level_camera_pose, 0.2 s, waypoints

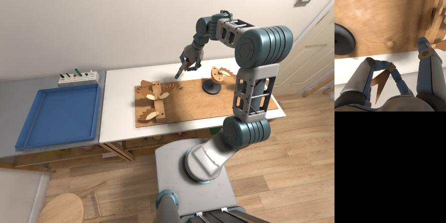R 117 559 614, -19 97 15, -76 -24 61, 10, tips 0 -14 156, 98 0 156, 0 14 156, -98 0 156. Base. Head -8 61. Camera 736, 0 88 48, 100 0 0
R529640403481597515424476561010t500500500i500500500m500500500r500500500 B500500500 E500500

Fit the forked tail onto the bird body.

R547635408490599509408487538000t500516491m500474483 E499500
